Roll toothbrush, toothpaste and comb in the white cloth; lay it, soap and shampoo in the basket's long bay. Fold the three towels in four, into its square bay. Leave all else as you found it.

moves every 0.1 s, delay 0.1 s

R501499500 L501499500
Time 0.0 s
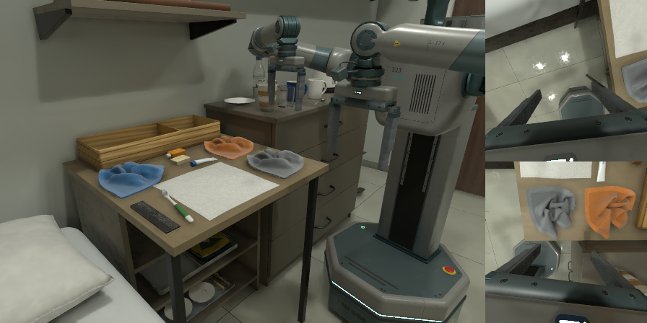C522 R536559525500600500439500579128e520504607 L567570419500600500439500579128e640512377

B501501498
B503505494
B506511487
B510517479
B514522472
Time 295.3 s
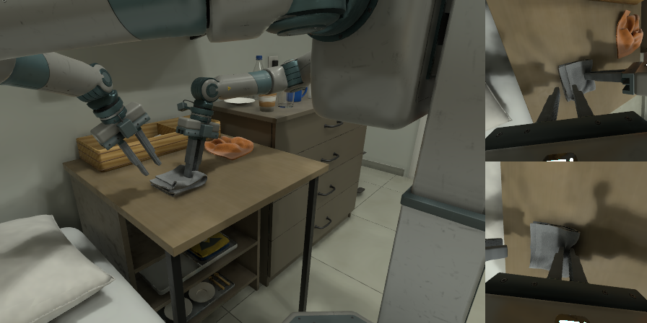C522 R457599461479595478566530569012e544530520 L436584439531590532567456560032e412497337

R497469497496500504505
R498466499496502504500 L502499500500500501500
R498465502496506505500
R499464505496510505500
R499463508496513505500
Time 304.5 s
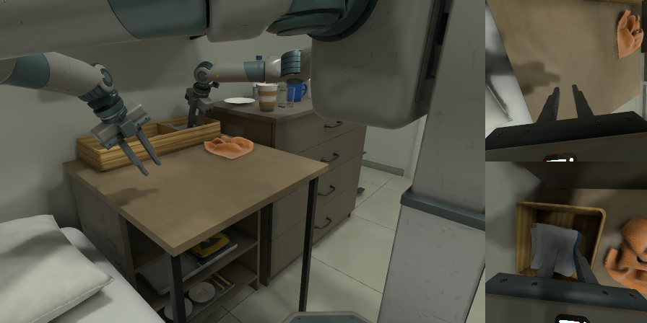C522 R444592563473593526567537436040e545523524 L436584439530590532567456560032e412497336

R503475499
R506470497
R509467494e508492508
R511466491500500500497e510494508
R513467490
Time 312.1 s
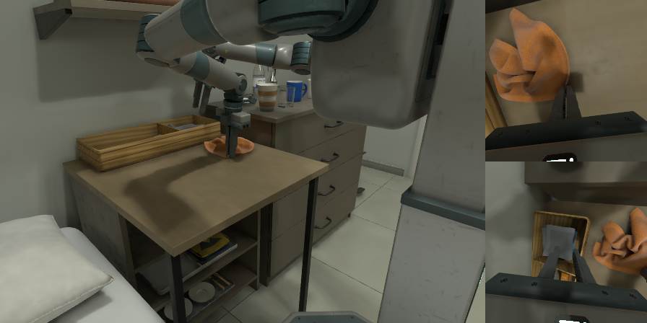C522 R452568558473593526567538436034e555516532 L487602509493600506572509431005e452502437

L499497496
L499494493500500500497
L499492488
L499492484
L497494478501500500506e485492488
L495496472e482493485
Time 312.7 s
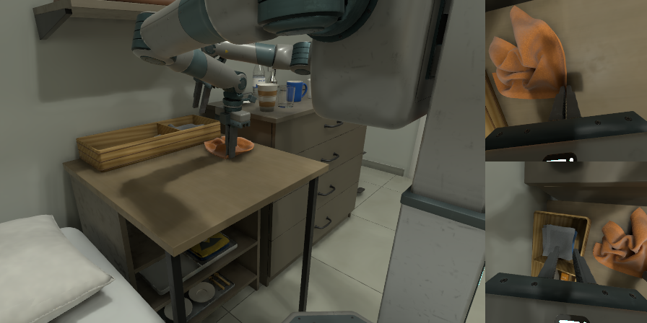C522 R452568558473593526567538436034e555516532 L487600506493600506572509431004e449500435

L493497464500500500500e479492482
L492498457
L491498452
L490499450
L490499453
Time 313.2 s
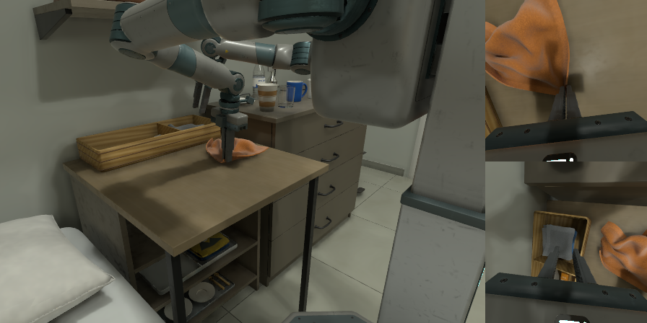C522 R452568558473593526567538436034e555516532 L484599490493600506572509432004e438496424

L491499457
L492499464
L494499469e486496482
L495499475
L496499479
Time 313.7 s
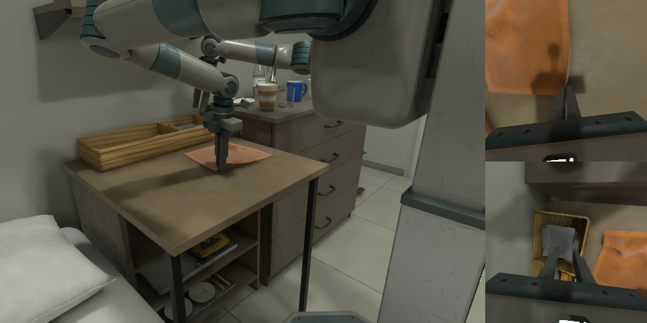C522 R452568558473593526567538436034e555516532 L480599475493600506572509431004e431495416

L498499486
hold
hold
hold
hold
hold
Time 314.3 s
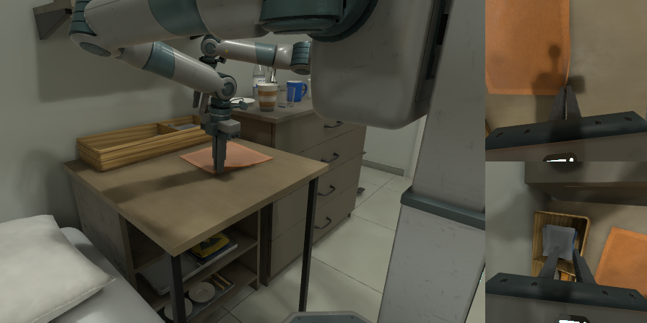C522 R452568558473593526567538436034e555516532 L479599470494600506572509432004e429494413

R519502493498500499500
R537505486497500498497
R551509480496500497500
R554510476496500496500 L501499499
R552512471496500495500
R550513466495500495500
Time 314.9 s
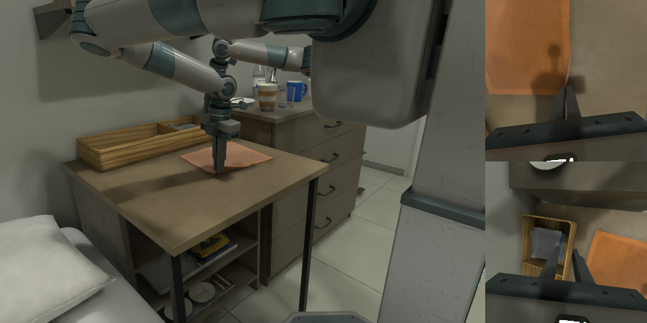C522 R465570553475594523568534435031e566519536 L479599470494600506572509432004e429494413

R549515461495500495500
R549515460495500495500
R549517458496500495500
R549517458496500495500
R549519457495500495500
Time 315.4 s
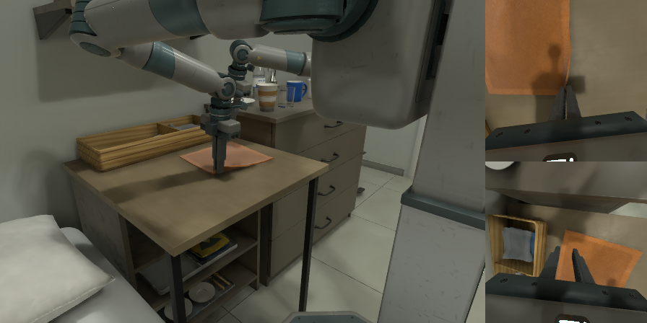C522 R486576538481597518570526433031e581524538 L479599470494600506572509432004e429494413

R548518458495500495500
R546519458495500495500
R543519460495499495500
R538518465496500495500
R532517469496500496500
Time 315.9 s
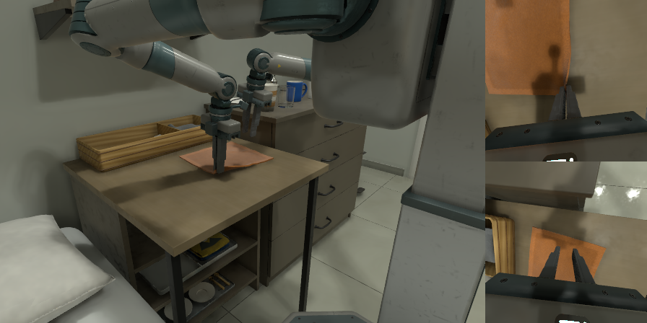C522 R507585520488599511571516432031e596530538 L479599470494600506572509432004e429494413

R528516473497500496500e514514493
R524516475e513514493
R521515477498500498500
R519515480498500498500
R515514483
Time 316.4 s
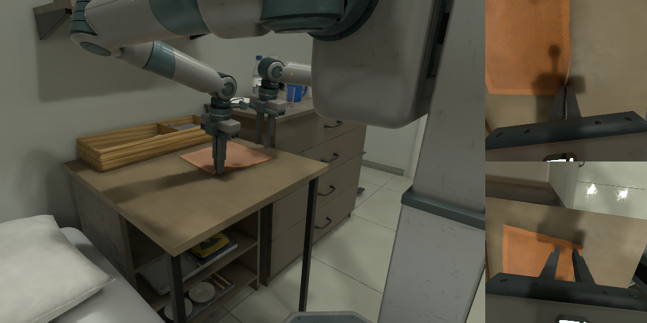C522 R518592509492599508572511431031e602535535 L479599470493600506572509432004e429494413

R512513485
R507508490499500499500
R504504494
hold
hold
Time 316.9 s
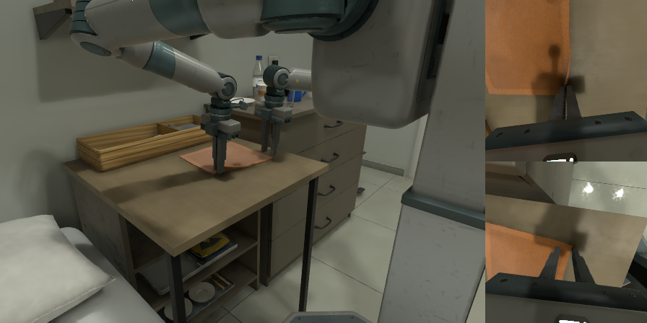C522 R521597505493600506572509431031e604537534 L479599470493600506572509432004e429494413

hold
hold
hold
R499498498
hold
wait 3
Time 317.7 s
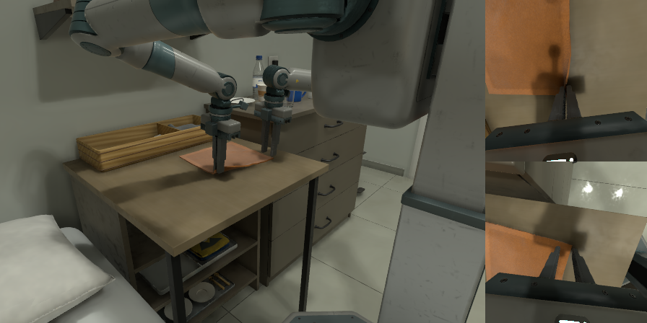C522 R521597505494600506572509431031e603537534 L479599470493600506572509432004e429494413

R501505498
R502510498
R502514498
R501512498
R500509498
R500506499
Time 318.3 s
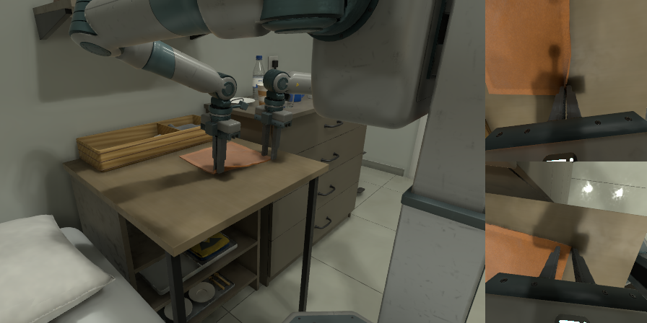C522 R522600505494600506572509431031e604539533 L479599470493600506572509432004e429494413

R500503499
hold
hold
R499501500500500500496
R498501501
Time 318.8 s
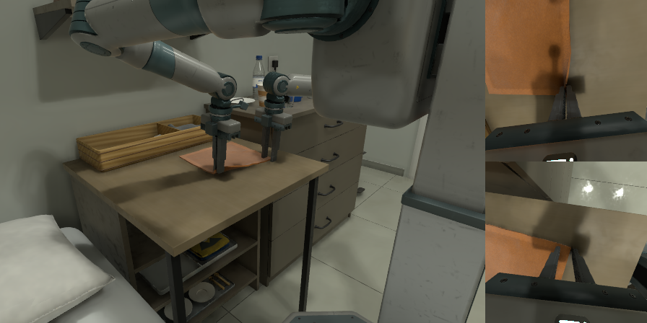C522 R522602504494600506572509431031e604539533 L479599470493600506572509432004e429494413

R498501501500500500496
R497501502
R497500502500500500496
R497501502
R498501501500500500496
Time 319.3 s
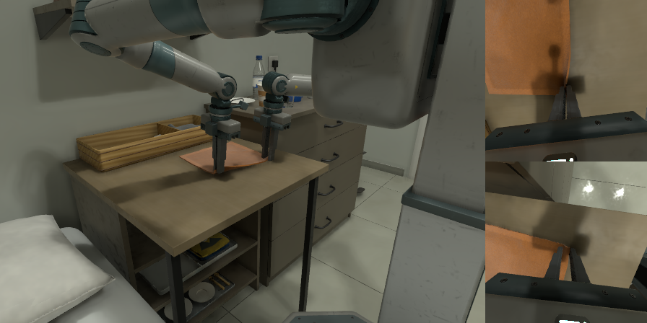C522 R521602505493600506572509431019e604539533 L479599469493600506572509432004e429494413

R498501501
R498501501500500500496
R498501502
R498501502500500500497
R498501502
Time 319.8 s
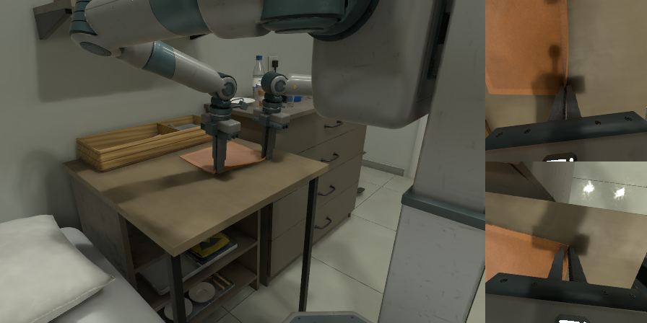C522 R520602506493600506572509431009e603539533 L479599469494600506572509432004e429494413

R498501501500500500497
R499501500
hold
hold
R500498496500500499497 L500499496
R499495494 L500499492
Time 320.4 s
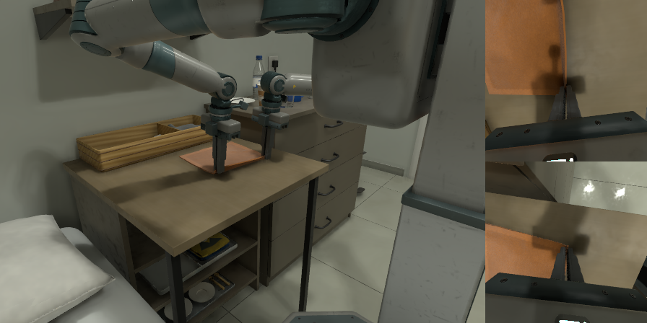C522 R519602507493600506572509431005e603539533 L479599470494600506572509432004e429494413

R499494489 L500499488
R498493486 L500498484
R498494481 L500498479
R496495477500500500506 L499498474
R496497470 L498499467
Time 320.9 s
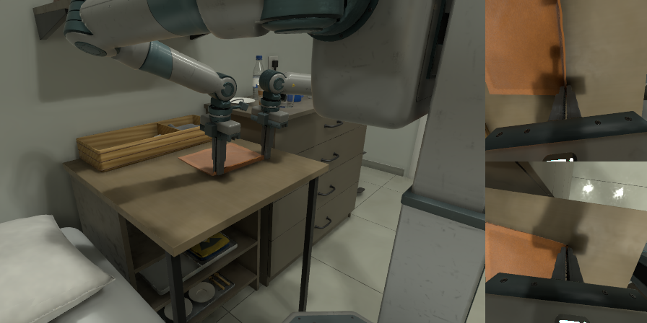C522 R518600503494600506572508431003e600540533 L479599465493600506572509432004e427494410

R495498463 L497499460
R494498457 L497499455
R495498454e470510491 L498499451
R496498454e468504493 L499500451
R498498455e467498496 L500500453
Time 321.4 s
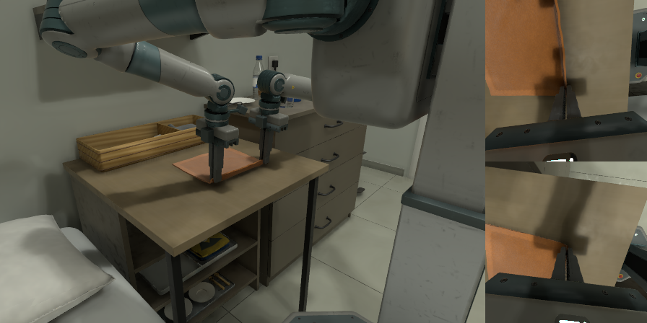C522 R516599488494600506572508431004e591545529 L478598450493600506572509432004e421494400

R500498459500500500500e469494498 L502499458
R503498464e472491500 L504499463
R507498470e478490502 L507499469
R510498474e484494500 L510499474
R511498480e489496500 L510498479
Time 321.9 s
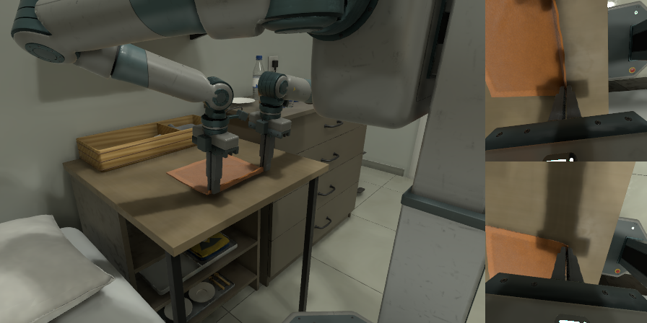C522 R516599472494600506572509431004e579543528 L479598433494600506572509432004e417496389

R509497484e490495501 L509496484
R505492491500500500500e489487506 L505491491
R501485497501500501500e489483507 L501485497
R498477503e489480509 L497478502501500501500
R495472506501500501500e487473511 L495472506
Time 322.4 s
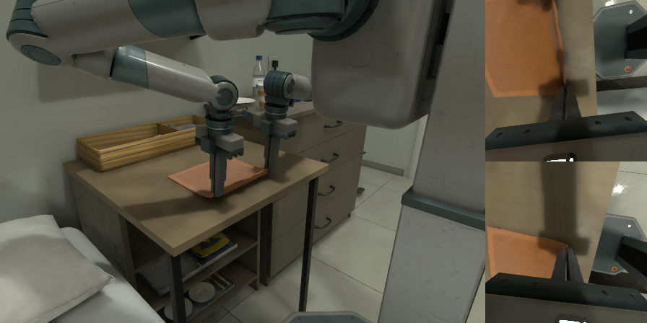C522 R519596466493600506572510431004e573538530 L481595427494600506572509432004e416495387

R492470509501500501500e485466513 L492470508501500502500
R489470511e487465513 L489470511
R486472513501500501500 L486473513501500501500
R484474516 L484475515501500501500e498471494
R482478517501500501500 L482478517
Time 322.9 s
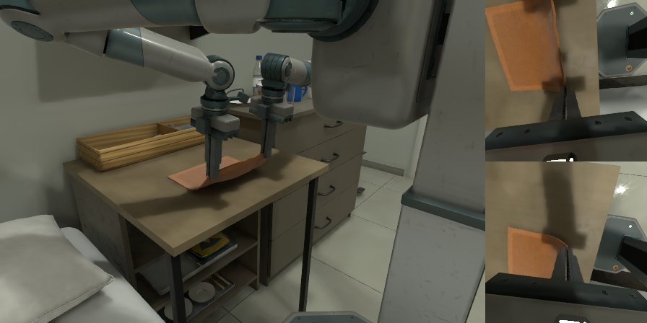C522 R515585470492599507572511432004e569527534 L478585430492599507572511432004e416486387

R481481518502500501500 L481481518501500502500
R481485519 L480484519501500502500
R481488519502500502500 L481487518502500502500
R486492514 L486491513
L493495507
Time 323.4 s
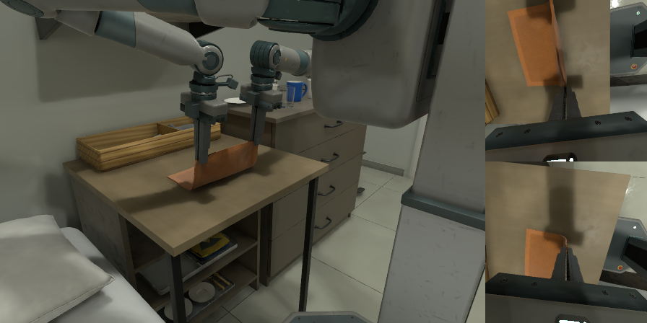C522 R507578478491599509572513432004e567520536 L470577438490599509572513432004e415477384

L498498502
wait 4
L501500500
R502500500
hold
hold
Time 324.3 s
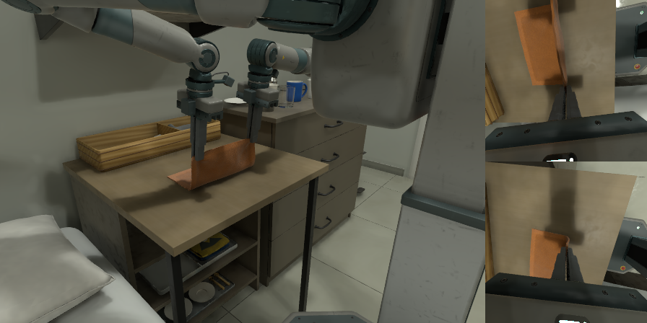C522 R505577479489599510572514432004e567519536 L468577440490599510572514432004e415476384

hold
hold
R494498507498500498500 L494499506498500498500
R487498514496500495500 L487499514496500496500
R481498521494500494500 L481498521495500494500
R479499523494500493500 L479499524494500493500
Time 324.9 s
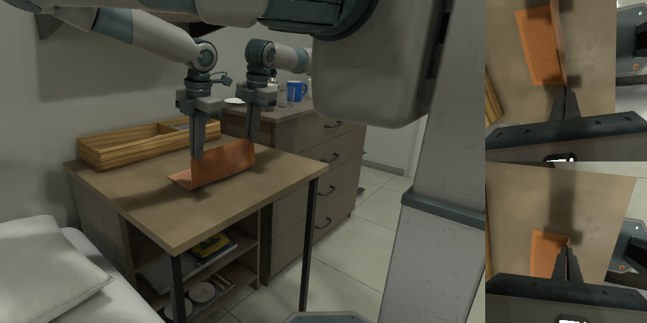C522 R504577481492599508572512432004e568518537 L466577442492599508572511432004e415476384

R480502524493500493500 L479501524493500493500
R480505524492500492500 L479505524492500492500e503504512
R480510524491500491500 L480510524491500491500e505511518
R480514523491500491500 L480514524491500490500e506517521
R481518523491500490500 L480519523491500490500e507523523
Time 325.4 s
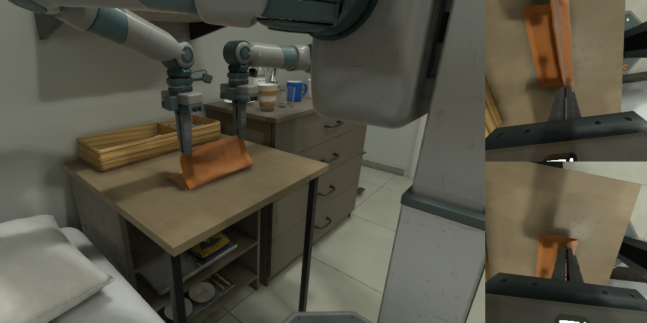C522 R494579492505600495572493431003e565516536 L457579453505600495572494431004e416478389

R481521521491500490500 L480521522491500490500
R483524519490500490500 L482524519490500490500
R485525516490500490500 L484525517490500490500
R488524514492500491500 L487524513492500491500
R490522510493500493500 L490522510493500492500
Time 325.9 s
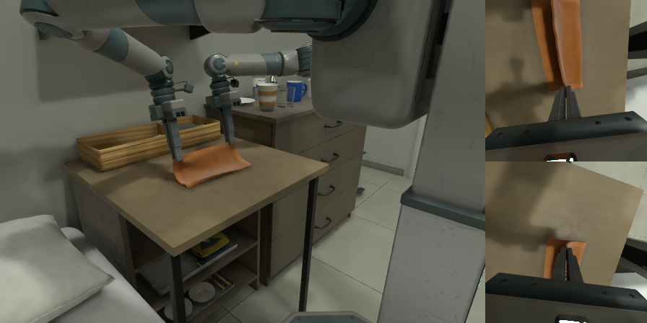C522 R487587500518597482570475434003e558519533 L449587461518597482570475433004e419487397

R492519508494500494500 L493520507494500494500
R494518506494500494500 L494518505494500494500
R496516505495500494500 L495517504494500494500
R497515503495500494500 L497514503494500494500
L498510501
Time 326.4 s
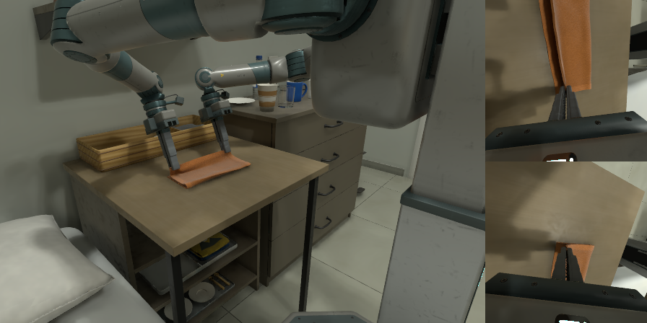C522 R483596504528592473567461437003e549522527 L445596465529592473567461437004e424498405

R500504500498500497500 L500504500
R501500500
hold
hold
hold
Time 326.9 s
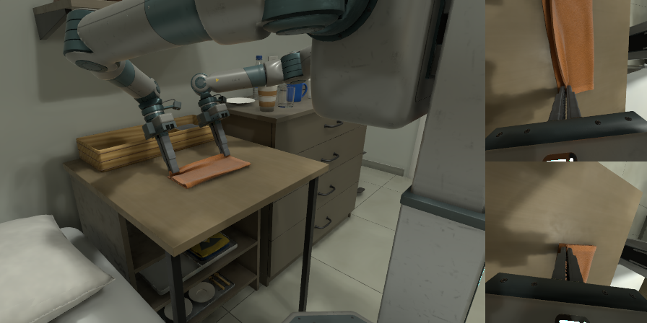C522 R483599504532590470565456438003e546524524 L445598465532590470565457438004e426502408

R503490496503500503500 L506491494502500502500e495489495
R506481492505500505500 L511482488504500505500
R510473488507500507500 L516475483507500507500
R514471485507500507500 L519472481507500507500
R516471483507500507500 L520473480507500507500
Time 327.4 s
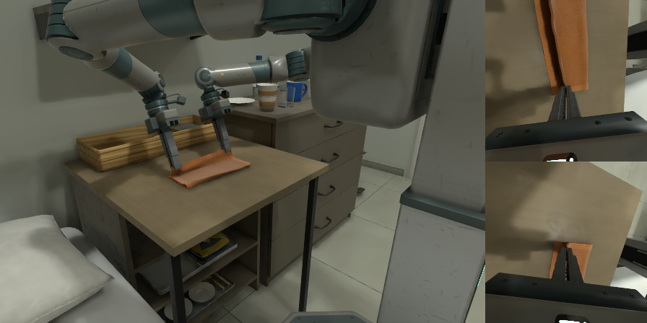C522 R485592501526594476568465435003e552521529 L449592461525594476568465435004e421493400

R518473482506500507500 L521474479507500507500
R519475482506500508500 L522477479507500507500
R521477481506500507500e515494509 L523479479507500507500e493476482
R520481482506500506500e517494509 L521485481506500506500e496481487
R519485483504500504500 L518490483504500504500
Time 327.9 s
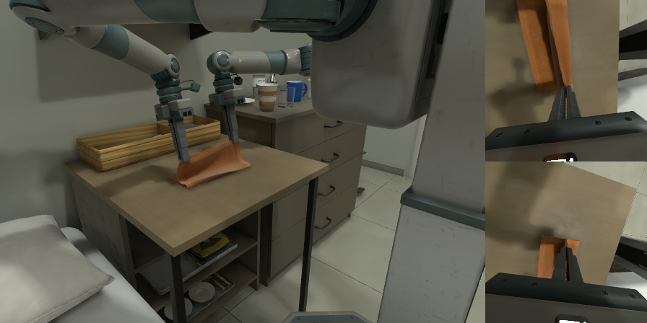C522 R493582494515598486571479433003e562517535 L458583453515598486571479433004e417482391

R516489485503500504500 L514495486503500503500
R512493489502500503500 L510497490502500502500
R504497496501500501500 L504499496501500501500
R496501504498500498500 L497501503499500499500
R487505512497500496500 L490504509497500497500
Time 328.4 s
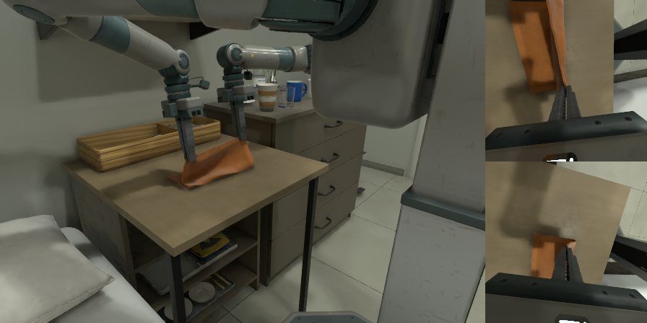C522 R497579490512599488572483432003e565516536 L461582449512599489571483432004e417480389

R482509517496500495500 L485507514496500496500
R479514520495500495500 L483511516495500495500
R480518520494500494500 L483515517494500494500
R481522518494500494500 L483518516493500493500
R483523516494500494500 L484520515493500493500e511525524
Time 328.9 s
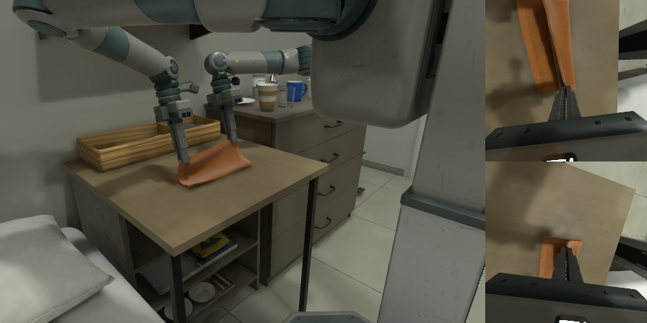C522 R489585498520596481570472434003e559517534 L455586455520596481570473434004e418485393

R486523514495500494500 L487519513494500494500e511521521
R489521511496500495500 L489518511495500495500
R492519509496500496500 L492516509496500496500
R493517507496500496500 L493515507496500496500
R495516505496500496500 L494514505496500496500
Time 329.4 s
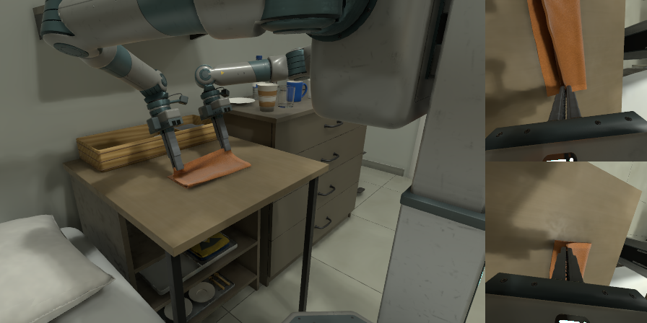C522 R483595503528592473567461437003e549522527 L449595461528592473567461437004e423495403

R496514504497500496500 L495513503496500496500
R498510502498500497500 L498509502
hold
hold
hold
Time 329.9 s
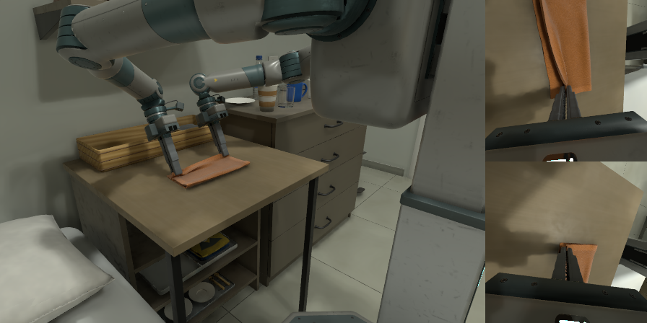C522 R482599505532590470565456438003e545523524 L448599462532590470565456438004e425500406

R501499499
hold
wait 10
R501498499500500500510 L500499499500500500510
R501498499500500500517 L500498499500500500516
R501497500 L500497499
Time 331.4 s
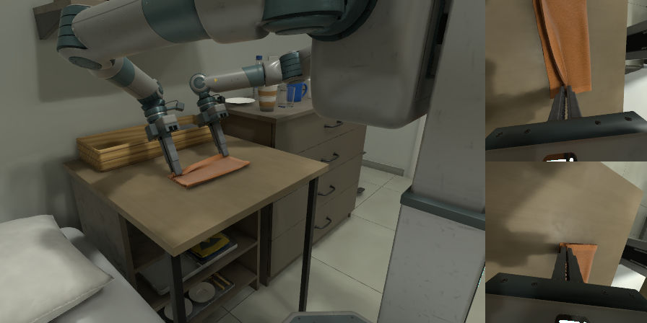C522 R482599504532590470565456438003e545523524 L448599462532590470565456438014e425500406

R500496500500500500523 L500495500500500500506
R500494500 L500493501
R499492500 L498491502
R498488502 L494488506
R497482504500500501504 L491484510500500500504
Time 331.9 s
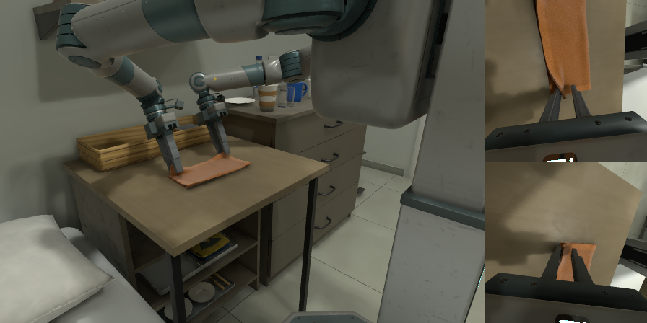C522 R482597505532590470565456438026e545522524 L447597463532590470565456438026e425499406

R499475506501498503500 L491479512502498503500
R501472507503497505500 L495475511503497505500e499482502
R503477505 L498480506e498483499
hold
R502495500500499501500 L501496500
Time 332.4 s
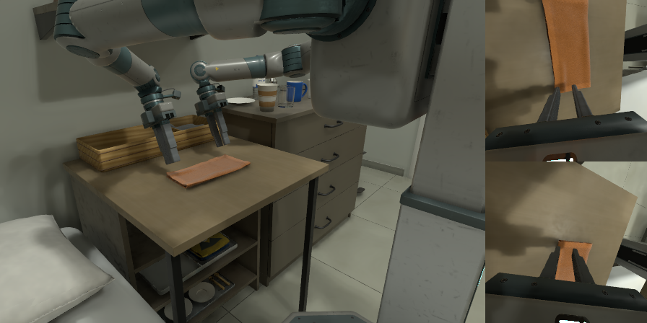C522 R481588507528592473569461439030e547517528 L444589467529592473569461439030e424493406

L500499500
hold
hold
R511496503500494504503 L508497504500493504500
R521493507500487507505 L514496508500486507503
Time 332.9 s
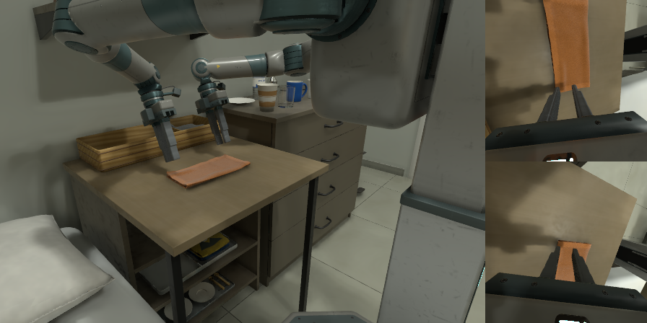C522 R481588507528592473569461439030e548517528 L444589467529592473569461439030e424493406

R529491511500482510500 L519496512500481510500
R532490511499480511500 L521496513500480510500
R532490511499479511500 L522497514500480510500e507489513
R532491511499479511505 L522497514500479510500e508487514
R531491511499479511500 L522497514500479510500
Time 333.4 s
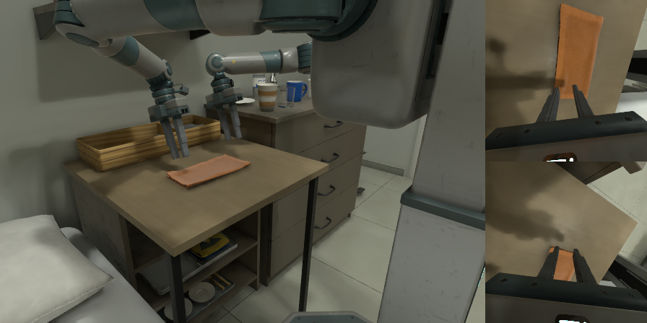C522 R491585511522595478586471457035e562516535 L451588472523595479585470457033e425489408

R531492511499480511500 L522498513500479510504
R531491511499480511500 L522498514500479510500
R531492511499480511505 L522499514499479510500
R531493511499479511500 L523499515499479510500
R531494511499479510500 L523498515500479510500e519489525
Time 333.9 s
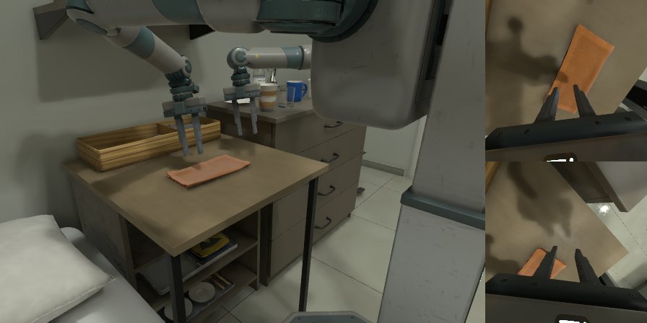C522 R505581517510598483599488488045e585513543 L461587478513598484598485488037e431483417

R530495510500479509500 L523499515501479509500
R530495510500479509500 L524501514501479509500
R530495510501479508500 L524502515502478508500
R530495510502478508503 L524504515502478507500
R530495509502478507500 L524505515502478507500
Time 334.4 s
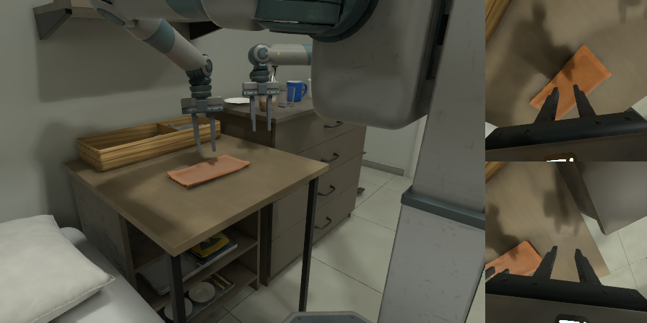C522 R517580521502599484599500516045e599512544 L469587484505599487599497516037e437479424

R530495509502478508500 L525506515502478506500e524500525
R529495510502478508500 L525507515502478507500
R530496510502479508500 L525509516502478507500
R529496510502479508500 L526510516502478507500
R529497509502479508503 L526511516502478507500
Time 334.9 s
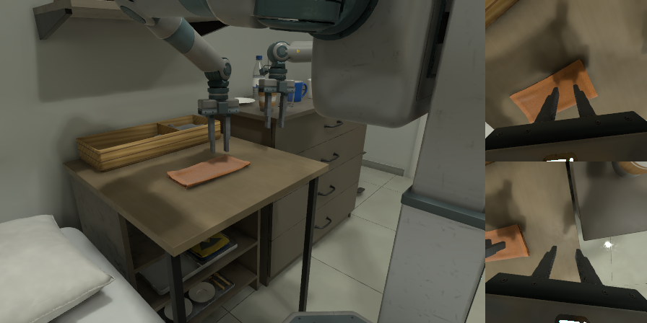C522 R529578526495599487588510546048e617508544 L480590491499599490589506546037e447478434

R529497509502478507500 L526511516502478507500
R528497508502479507500 L525511516502479507500
R520497506502485505500e524494494 L518508511502485505500e518518513
R511498503501492503500e514495497
L503501501
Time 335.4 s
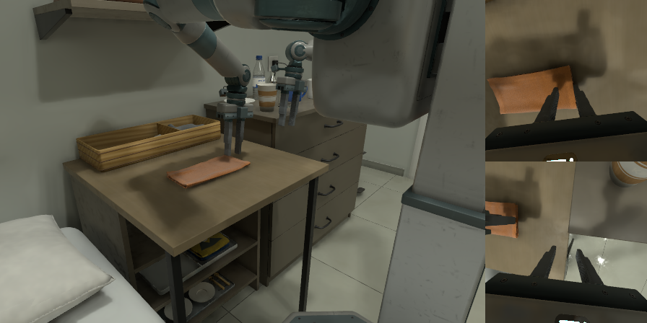C522 R541577530488599487570517570051e633504541 L490595498492599491570512570037e459481443

hold
hold
hold
hold
hold
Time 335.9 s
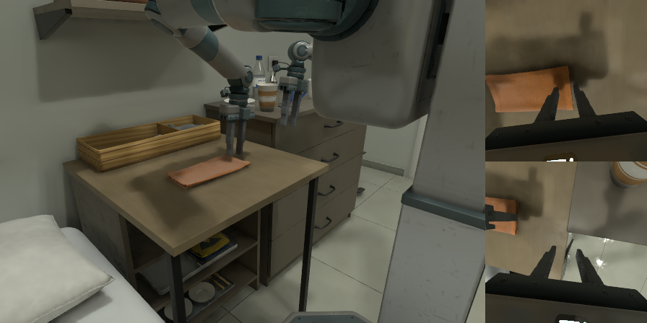C522 R541577530488598487568518571051e634503541 L491596499491599491568512572037e458484443

hold
hold
R500499498
L499498498
R499499497
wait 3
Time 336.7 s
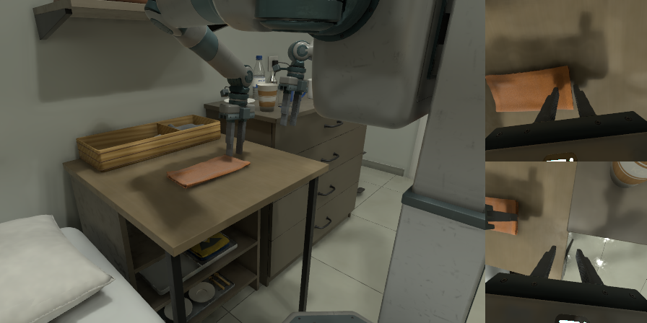C522 R541577530488598487568518571051e634504541 L490596499491599491569512572037e458483443

hold
Re499502500 L500508499e499515499
L500516499e498525498
L500518498e498528498
L500514498
L499508499
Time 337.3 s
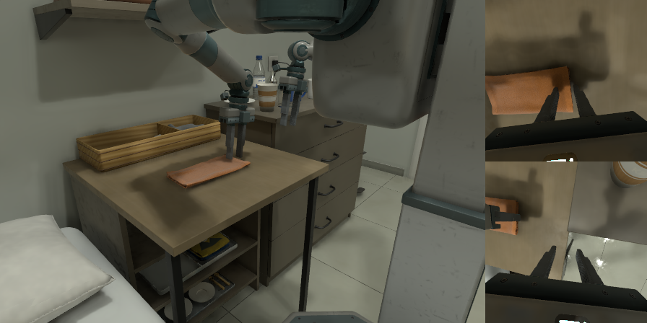C522 R541577530488598487568518571051e634504541 L491599499492599491569512572037e457489442

L500504499
L500502499
hold
hold
hold
L499501498499500500497
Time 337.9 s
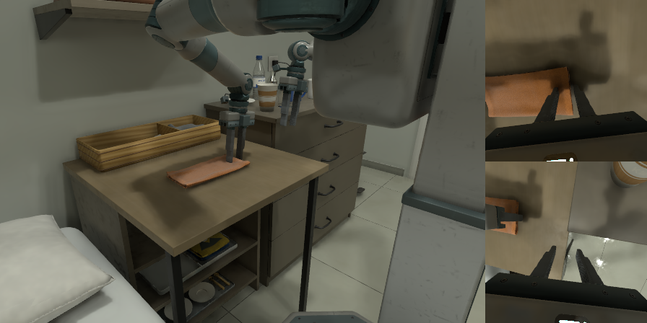C522 R541577530488598487568518571051e634504541 L490602499491599491568512572037e457491442

L498501497499500501496
L498501496498500502496
L498500496498500502496
L498500496497500503496
L497500495497500502496
